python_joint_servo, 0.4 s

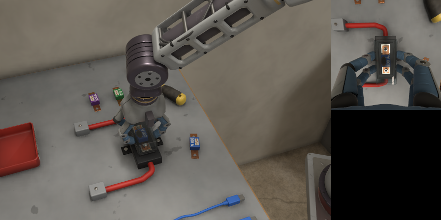R joints -6 20 112 -18 43 166, 832 4 61, 14 -20 -97, -84 -54 -1, 41, tips 18 -28 146, 18 29 146, -18 29 146, -18 -28 146. Torso joints 307. Base. Camera 643 572 715, 16 -69 -70, -97 -23 0
arm.servo_j([-0.110, 0.341, 1.952, -0.312, 0.756, 2.902])
arm.gripper.move(0.041)
arm.move_thumb(0.018, -0.028, 0.146)
arm.move_index(0.018, 0.029, 0.146)
arm.move_middle(-0.018, 0.029, 0.146)
arm.move_ring(-0.018, -0.028, 0.146)
torso.move(0.307)
base.move(0.000, 0.000, 0.000)

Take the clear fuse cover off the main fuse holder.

arm.servo_j([-0.161, 0.399, 1.791, -0.284, 0.858, 2.881])
arm.gripper.move(0.026)
arm.move_thumb(0.018, 0.006, 0.131)
arm.move_index(0.018, -0.017, 0.122)
arm.move_middle(-0.018, -0.017, 0.122)
arm.move_ring(-0.018, 0.016, 0.123)
